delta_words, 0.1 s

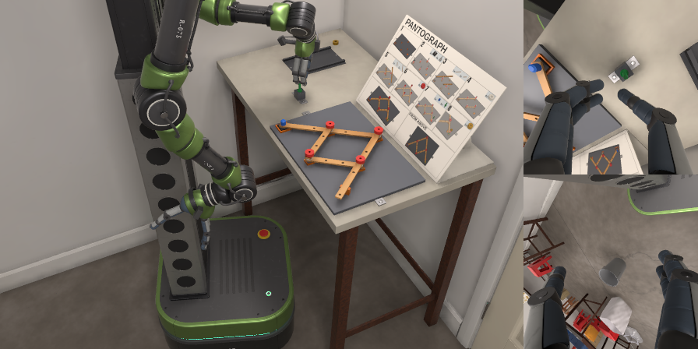R -267 1151 993, -51 85 -14, 85 52 -1, 126, tips 0 -75 146, 12 74 147, -12 74 147. L 89 974 1462, -7 100 -4, 36 6 93, 19, tips 0 18 145, 12 -18 147, -12 -18 147. Base. Camera 1869, -3 69 73, 100 4 0

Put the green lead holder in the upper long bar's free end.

R right 0 tipaway 0 L right 4 away 11 tipaway 0 open 1t500500500i500500500m500500500 B500500500
